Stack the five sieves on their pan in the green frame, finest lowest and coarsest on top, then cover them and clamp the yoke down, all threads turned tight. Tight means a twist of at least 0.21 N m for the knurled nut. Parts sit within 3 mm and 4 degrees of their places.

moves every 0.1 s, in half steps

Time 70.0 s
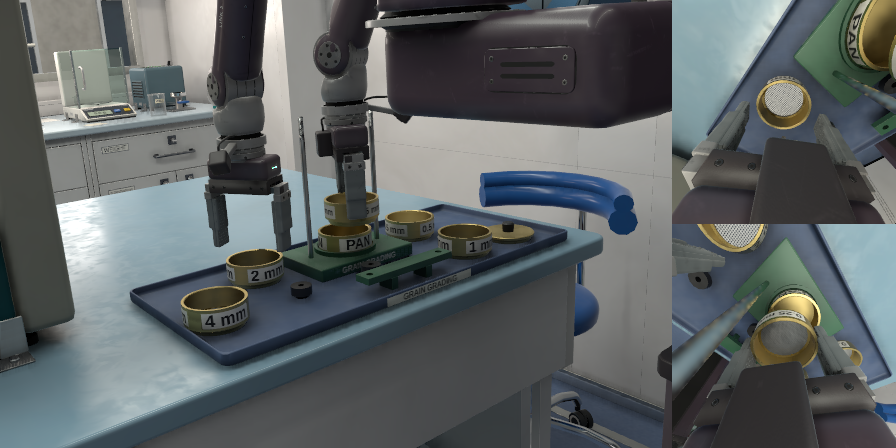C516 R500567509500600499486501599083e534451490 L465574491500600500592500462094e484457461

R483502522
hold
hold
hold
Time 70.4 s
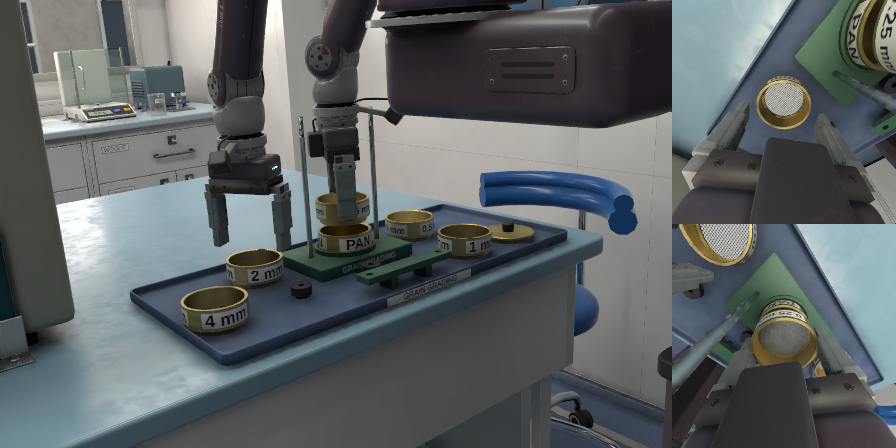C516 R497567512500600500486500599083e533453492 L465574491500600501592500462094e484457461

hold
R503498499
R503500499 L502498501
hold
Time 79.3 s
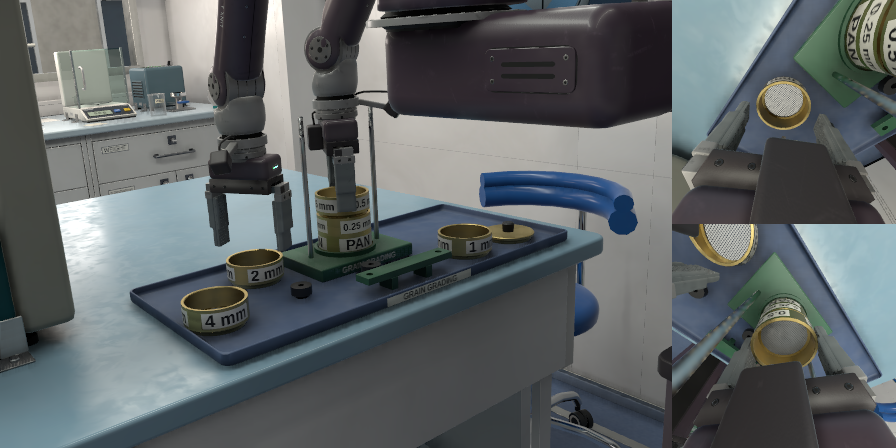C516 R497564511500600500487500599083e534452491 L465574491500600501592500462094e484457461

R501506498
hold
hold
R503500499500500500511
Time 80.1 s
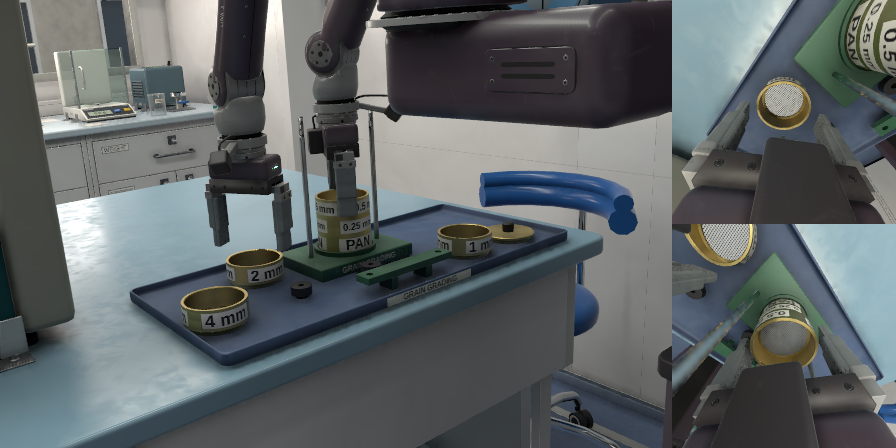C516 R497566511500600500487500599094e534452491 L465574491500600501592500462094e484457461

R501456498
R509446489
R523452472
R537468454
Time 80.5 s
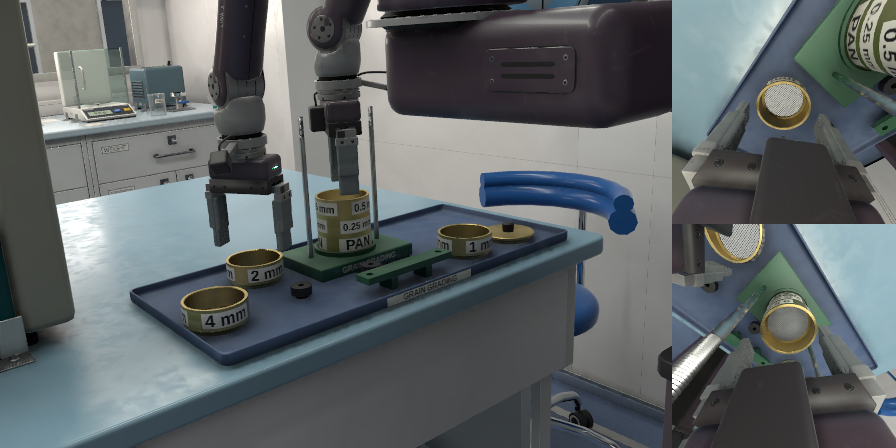C516 R499556509499600500487500599094e536443489 L465574491500600500592500462094e484457461

R548486444
R558502450
R571514471
R578524500
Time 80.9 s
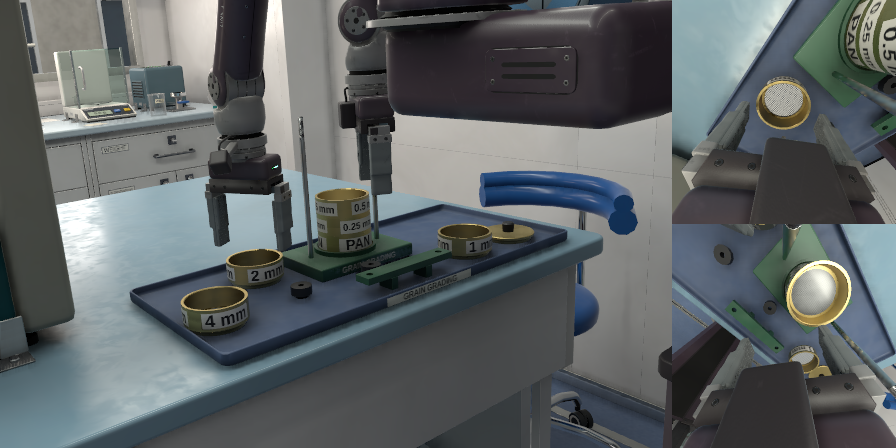C516 R512556499499600501487499599094e540437485 L465574491500600501592500462094e484457461

R578532528
R579536540
R582536537
R585532532
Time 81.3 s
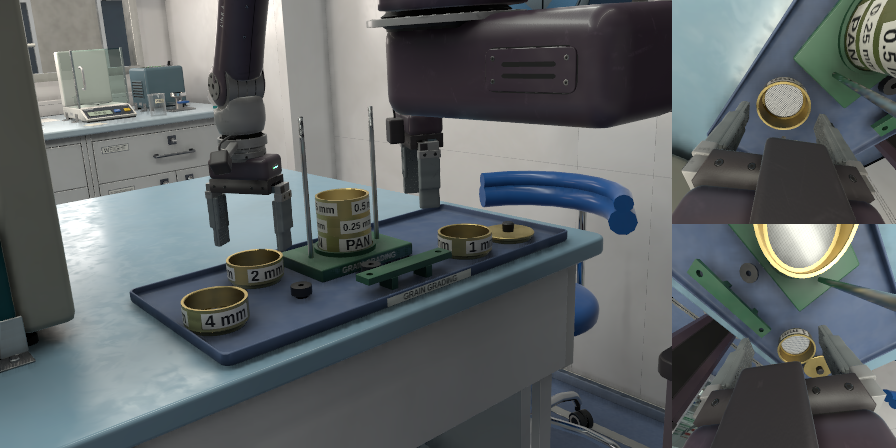C516 R529564507499600500487500599094e546440494 L465574492500600501592500462094e484457461

R586532526
R572532520
R549534511
R526526508
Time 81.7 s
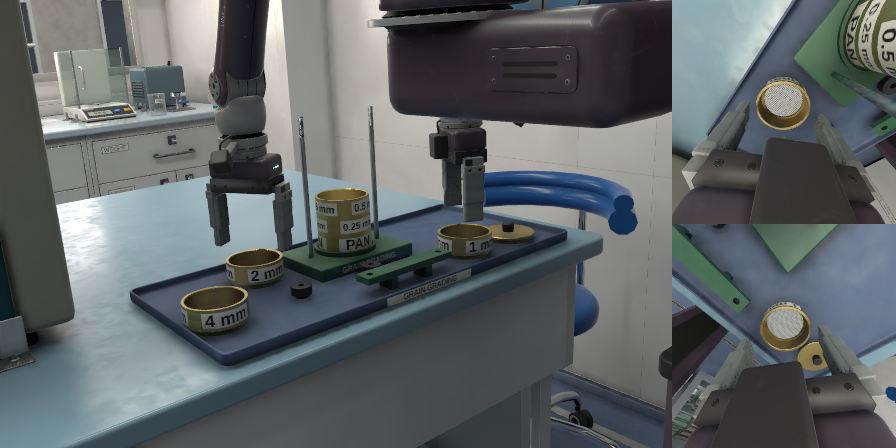C516 R544572512500600500486500599094e552446503 L465574491500600501592500462094e484457461

R510510503
hold
hold
hold
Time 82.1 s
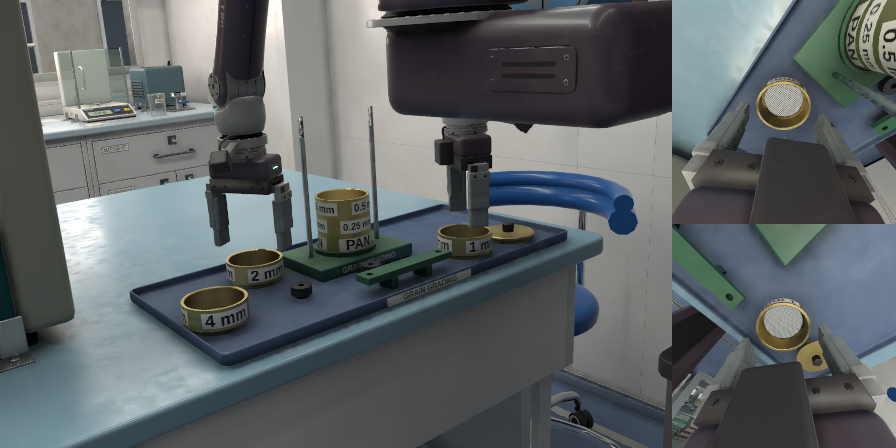C516 R545574512500600500487500599094e553447504 L465574491500600501592500462094e484457461

hold
hold
R500500500
hold
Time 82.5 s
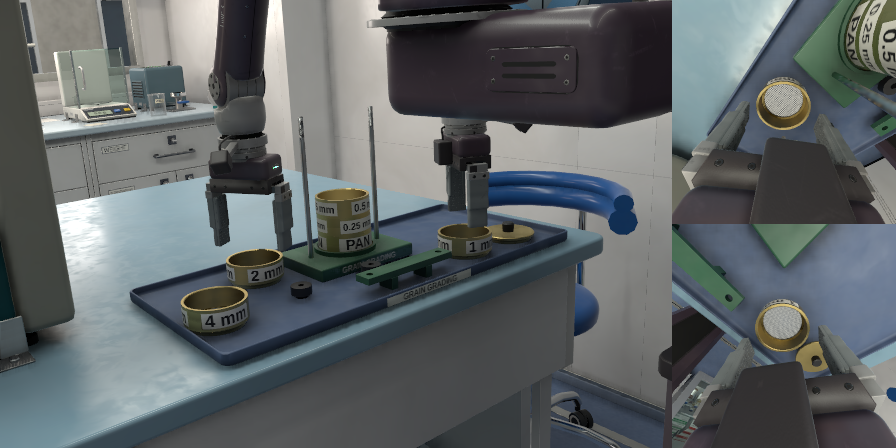C516 R545574513500600500487500599094e553447504 L465574492500600501592500462094e484457461

hold
hold
R498520496
R494542494
R495544497
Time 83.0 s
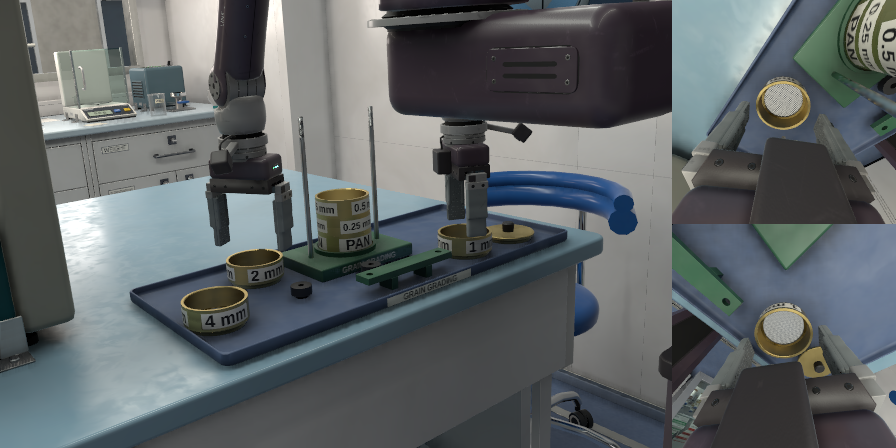C516 R545579512500600500486500599094e551452505 L465574491500600501592500462094e484457461

R498536499
R501520498
hold
R501498498
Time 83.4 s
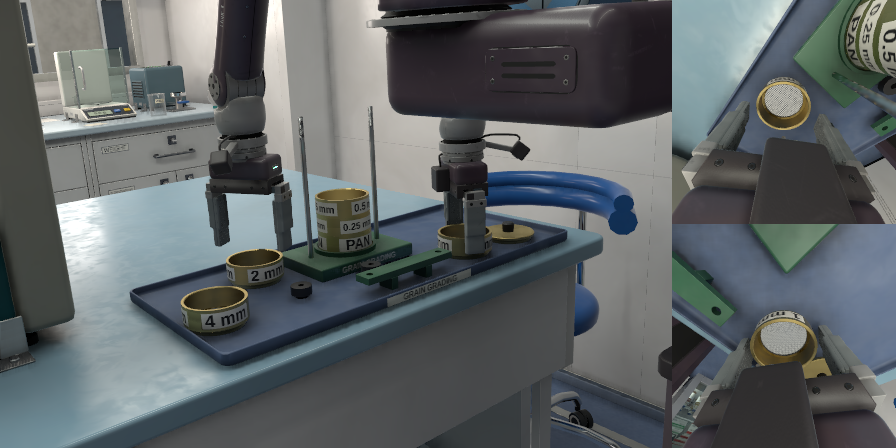C516 R544584512500600500487500599094e551457505 L465574492500600501592500462094e484457461

R502500497500500500478
hold
R503498499
hold
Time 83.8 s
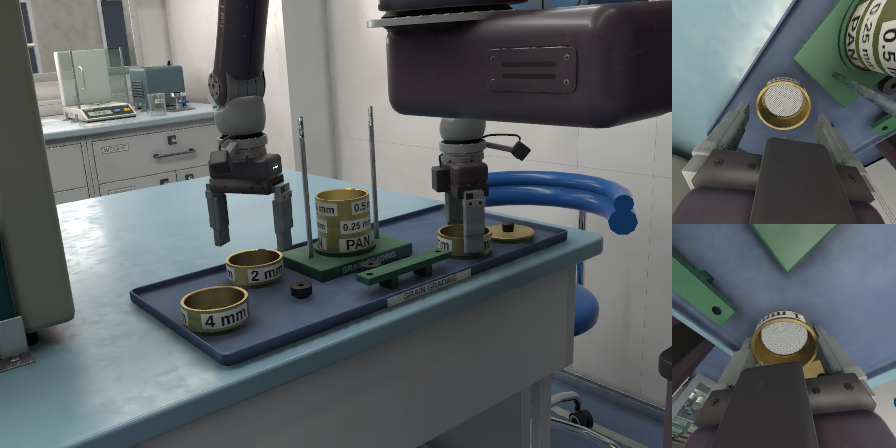C516 R544584512500600500486500599083e551457505 L465574492500600501592500462094e484457461

hold
hold
hold
R501468498
R497438498
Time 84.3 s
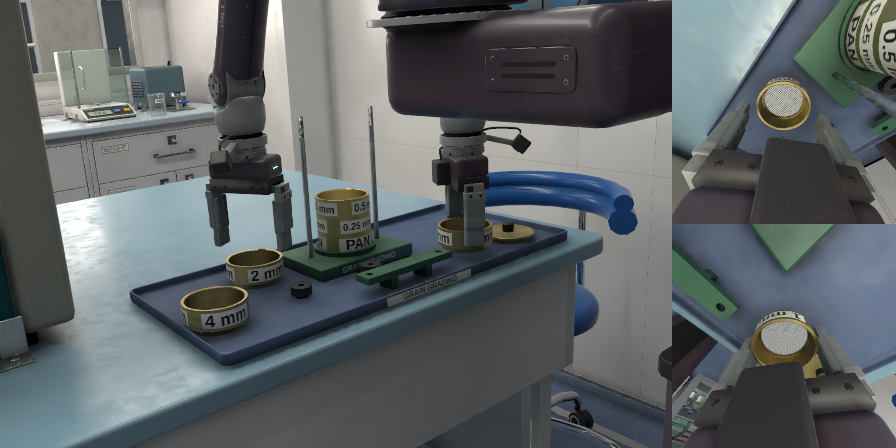C516 R544579512500600500487500599083e551455504 L465574492500600500592500462094e484457461

R482420492
R464416486
R445424480
R429434476
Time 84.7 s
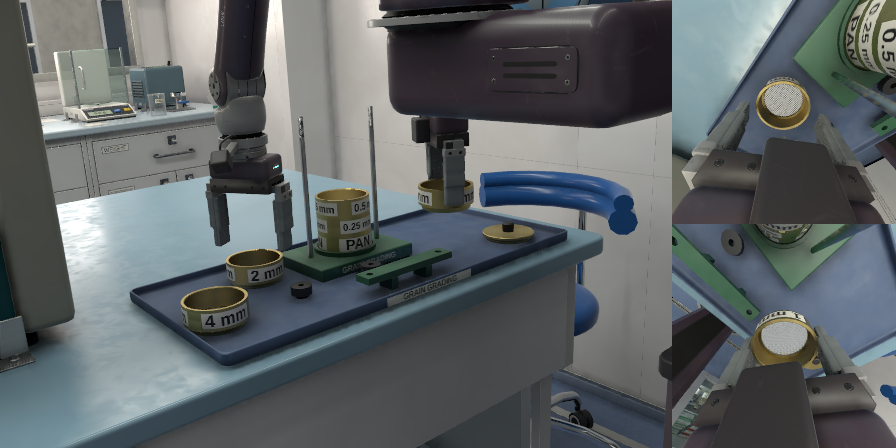C516 R535562509500600501487499599083e550440497 L465574491500600500592500462094e484457461

R421442469
R419450465
R418464458
R416478457
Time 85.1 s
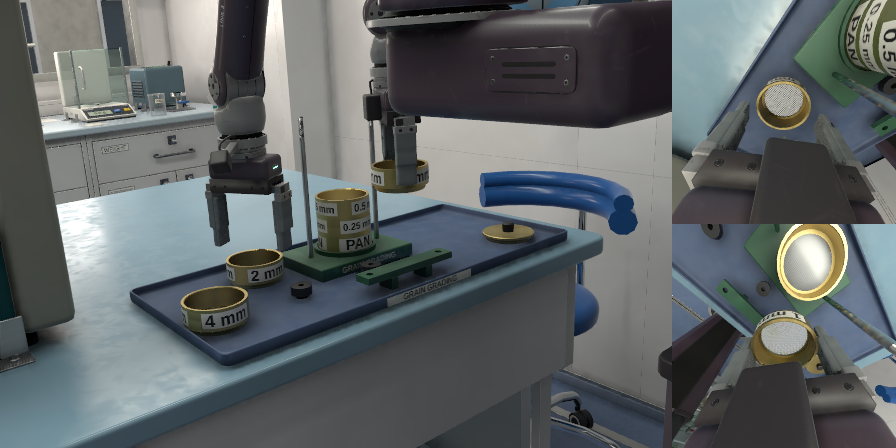C516 R517553501500600500487500599083e545433487 L465574491500600500592500462094e484457461

R424490480
R431498512
R440500537
R452500549
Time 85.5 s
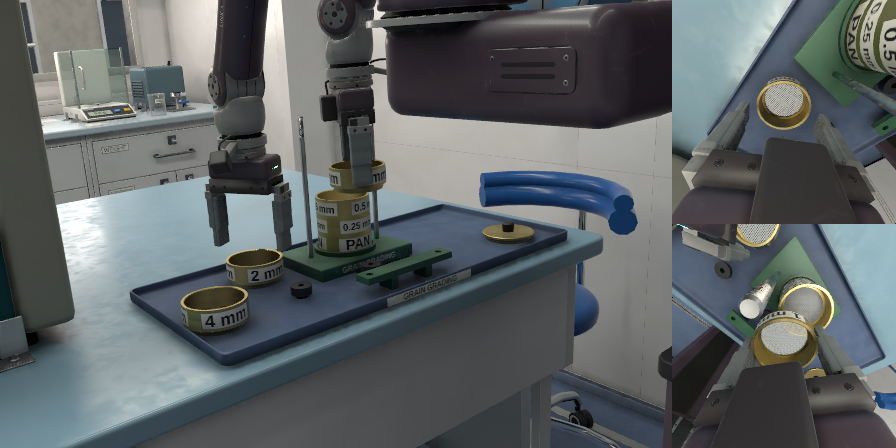C516 R503553503501600499486501599083e538438486 L465574491500600501592500462094e484457461

R462500547
R469500538
R484498521
R497498505
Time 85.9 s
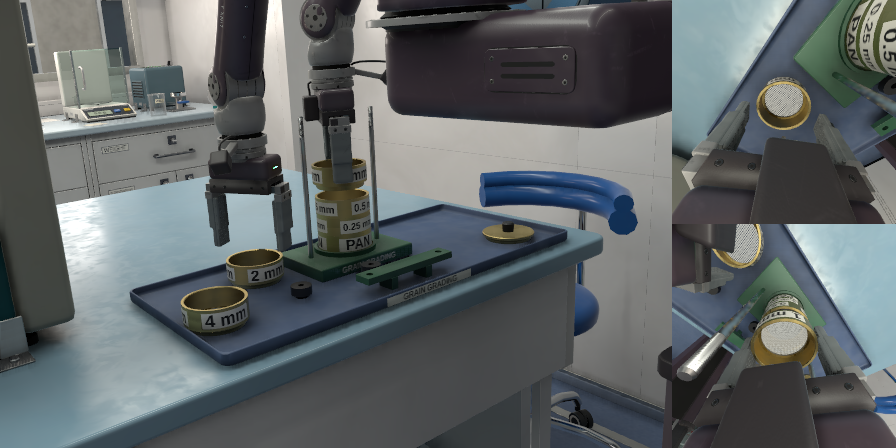C516 R496553511500600499486501599083e536443489 L465574491500600501592500462094e484457461

hold
hold
hold
R503506499
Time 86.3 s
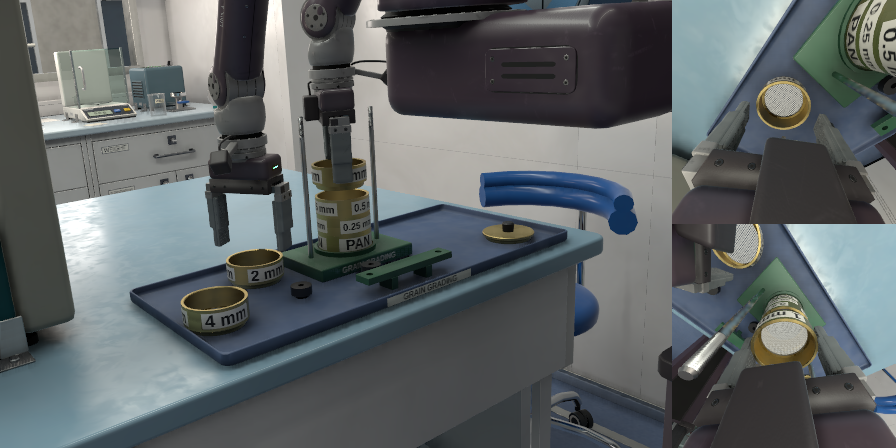C516 R496554511500600500486500599083e536443489 L465574491500600501592500462094e484457461

R503514499
R503516499
R504516498
R503514499
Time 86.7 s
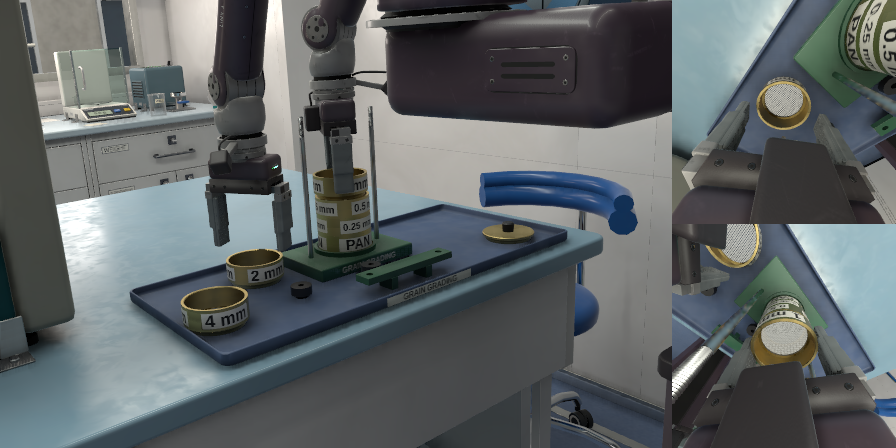C516 R497558511500600500487500599083e536446490 L465574491500600501592500462094e484457461

R503510499
R503504499
R501500498
R501500498
hold
L503502499
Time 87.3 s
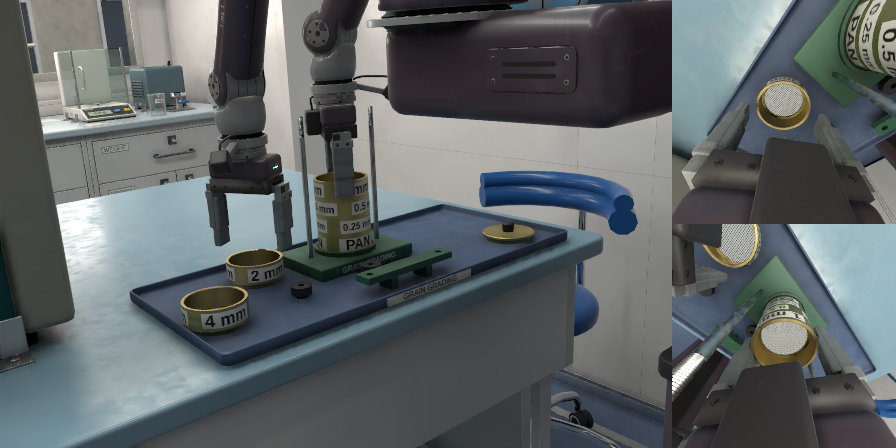C516 R497559511500600500487500599083e535447490 L465574491500600501592500462094e484457461

L502520501
L501538503
L502542501
L501536498
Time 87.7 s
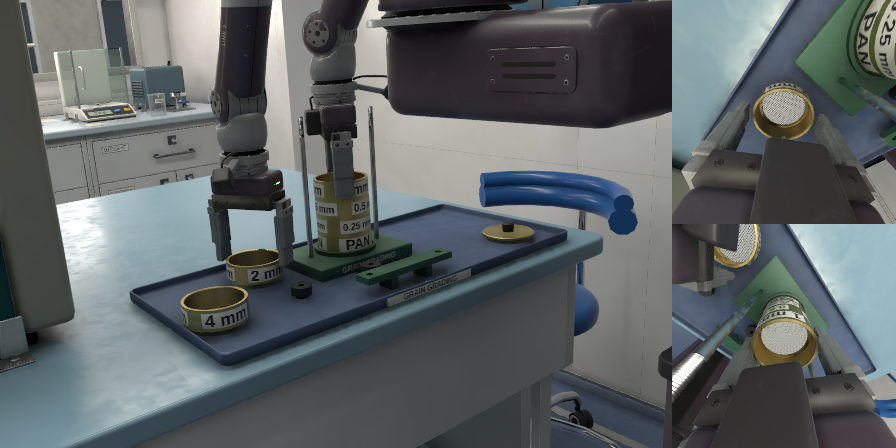C516 R497559511500600500487500599083e535447490 L465581492500600500592500462094e483464462

L501520498
L501506498
hold
R501500498500500500511 L501498498500500500478
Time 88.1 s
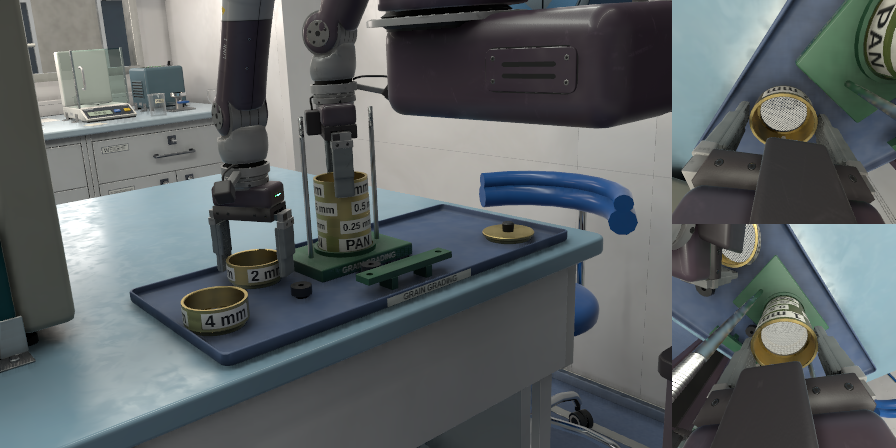C516 R497559511500600500487500599083e535447490 L465584492500600500592500462094e483466462

hold
hold
L503498499
hold
R503498499
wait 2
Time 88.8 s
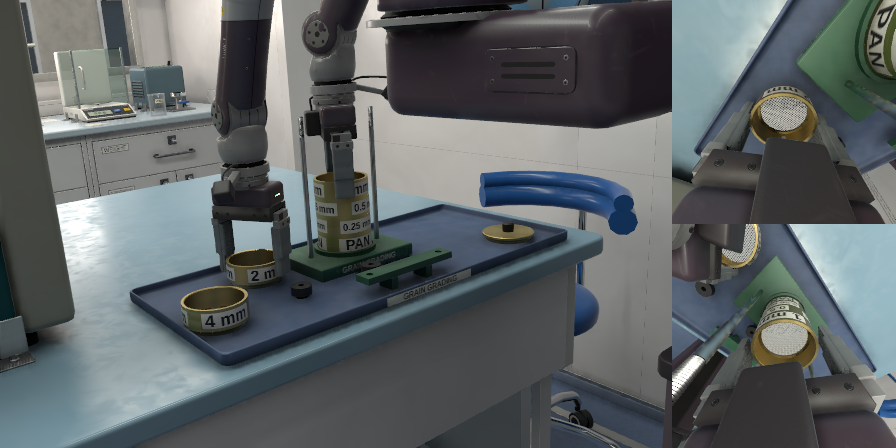C516 R497559511500600500487500599094e535448490 L465584492500600500592500462083e483466462

hold
hold
R504498498
hold
R503498499
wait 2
R503470499 L503466499
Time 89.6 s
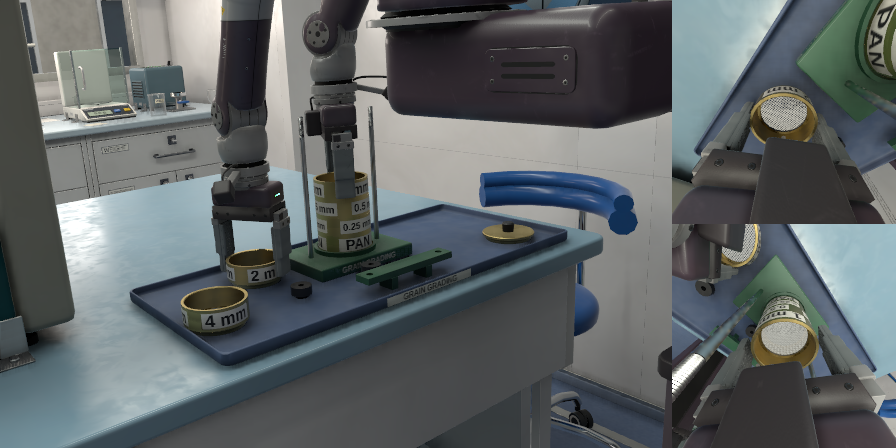C516 R497559511500600500487500599094e535447490 L465584492500600500592500462083e483466462

R505444496 L506434497
R520444477 L523416488
R535460458 L542412478
R548478447 L562418468
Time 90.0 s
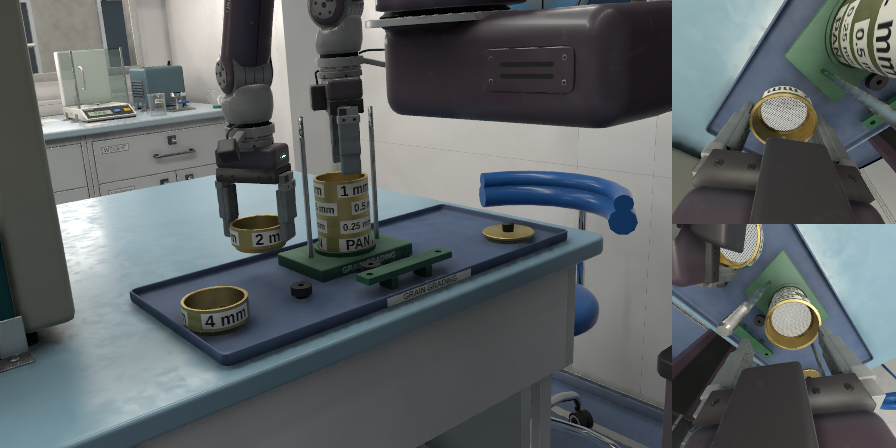C516 R501549507500600500487500599094e539437486 L469568490500600501592501462083e487449460

R557496445 L571428464
R569512468 L575432464
R580524497 L578434468
R580530525 L586444487
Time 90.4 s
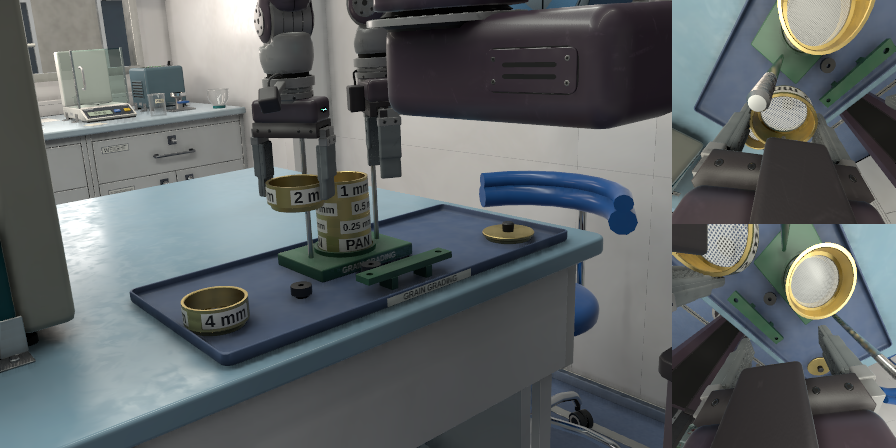C516 R513550500500600500486500599094e544432485 L483555483499600501592501462083e498432454

R578534544500500500460 L593456511
R579534552500500500460 L591472538
R582532551501500498460 L580486557
R584530547501500498481 L552494571
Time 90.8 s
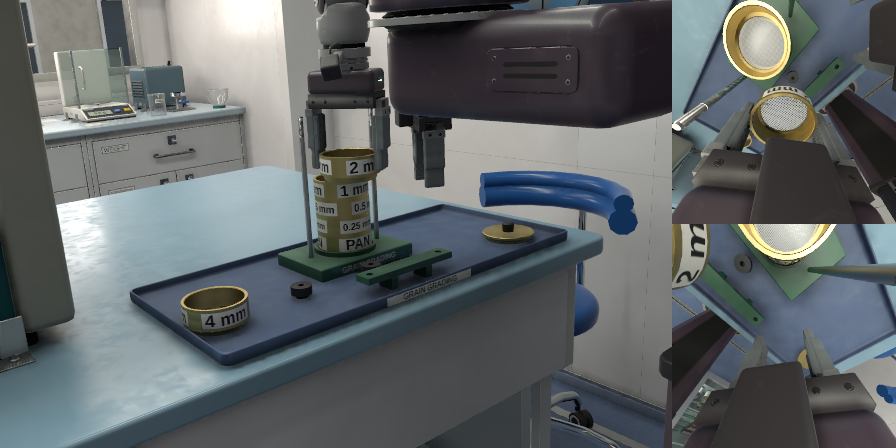C516 R533559511500600500487500599054e551436496 L504547489499600500592501462083e511428456

R585528546 L520498574
R585526544 L489500568
R585524541 L467500562
R585524541 L463500553
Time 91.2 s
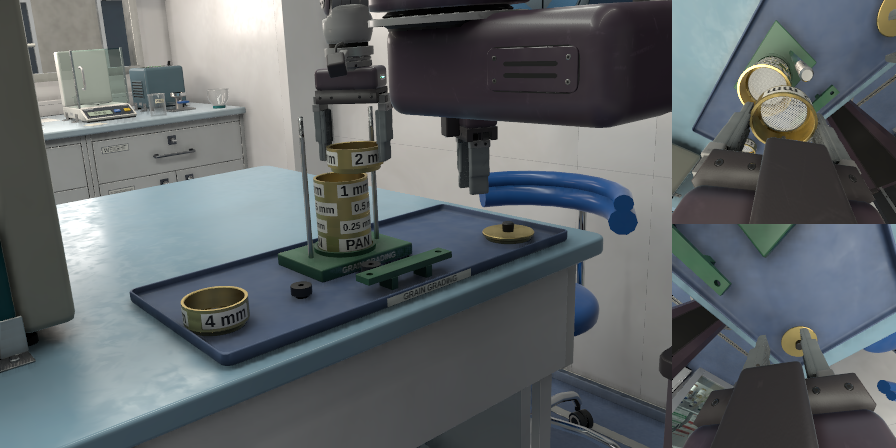C516 R552565521500600500486500599046e561440508 L503547505500600500592500462083e511435463

R580526538 L469500542
R561528530 L482498524
R539528517
R518516508
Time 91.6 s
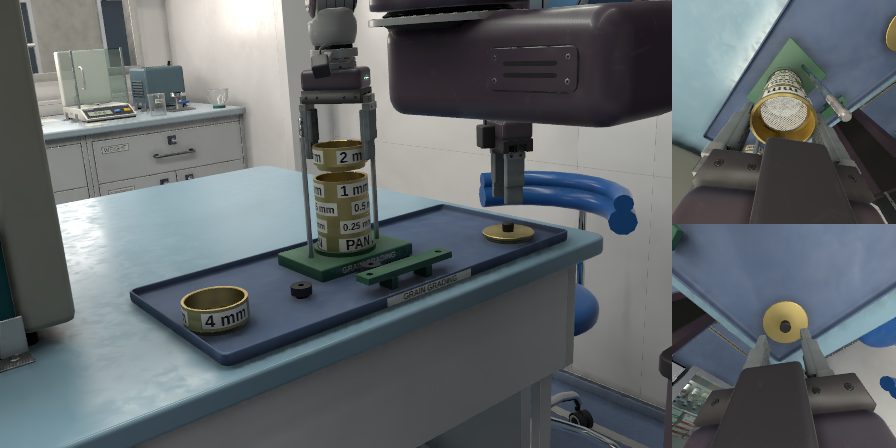C516 R566572528500600500486500599046e571446516 L498547511500600500592500462083e509438465

R503504502
hold
hold
hold
